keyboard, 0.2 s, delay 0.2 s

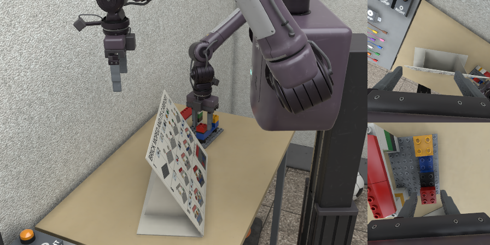R 58 821 1464, 0 100 0, 87 0 -50, 49. L -171 456 1071, 0 100 0, 1 0 100, 110. Base. Camera 902, -1 48 87, 100 1 0

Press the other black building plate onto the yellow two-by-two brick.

R> a13 r30 w20 e7
